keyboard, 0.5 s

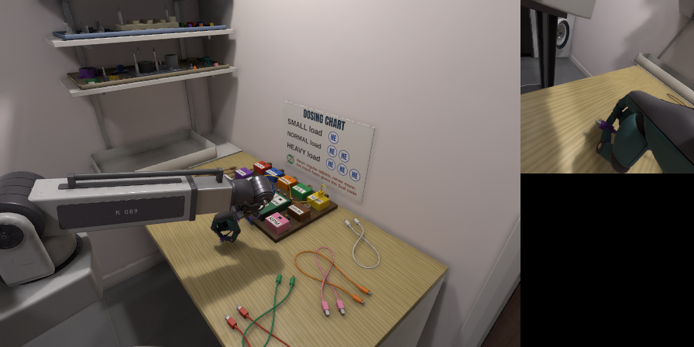R -134 651 715, -9 98 -18, -86 1 50, 0, tips 18 36 104, 19 59 104, 7 32 70, -8 29 64, -17 31 57. Base. Camera 693, -1 49 87, 100 3 0

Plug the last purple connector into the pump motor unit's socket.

> d6 r73 w41 i5 e11 l12 thumb 1 8 -7 index 2 -6 -7
